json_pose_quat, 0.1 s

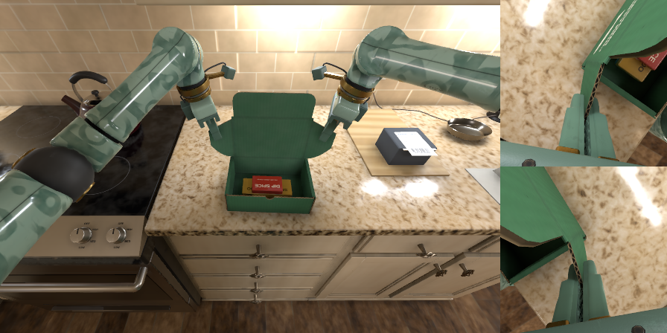R 574 -193 172, 10 20 -97, 93 -36 2, 2. L 581 89 170, 9 -22 -97, -94 -33 -1, 2. Base. Head 0 46. Camera 130 0 512, 70 0 -72, 0 -100 0
{"right": {"position": [0.574, -0.193, 0.172], "rotation": [0.056, -0.819, -0.562, -0.100], "gripper": 0.002}, "left": {"position": [0.581, 0.089, 0.170], "rotation": [0.063, 0.810, -0.574, 0.100], "gripper": 0.002}, "base": [0.000, 0.000, 0.000], "head": [0.001, 0.799]}

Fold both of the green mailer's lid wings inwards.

{"right": {"position": [0.568, -0.190, 0.172], "rotation": [0.053, -0.858, -0.499, -0.106], "gripper": 0.000}, "left": {"position": [0.576, 0.087, 0.170], "rotation": [0.056, 0.853, -0.509, 0.102], "gripper": 0.000}}
